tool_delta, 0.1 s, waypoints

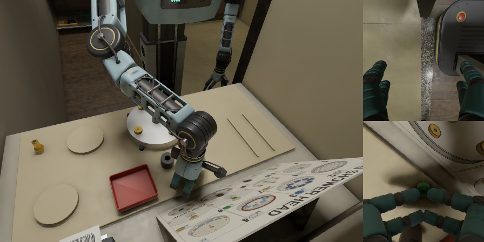R 60 546 279, 1 100 0, -44 0 -90, 9, tips 19 -12 108, 19 13 108, -19 5 108, -19 -6 108. L 274 781 1021, 0 100 0, -91 0 -41, 112, tips 19 66 131, 19 -66 131, -19 -66 131, -19 66 131. Base. Camera 1358, 6 73 68, 100 -8 0

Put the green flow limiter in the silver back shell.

R500500487500500500491t500506496i500491494m500492494r500509494 L499500500500500500500 B500500500
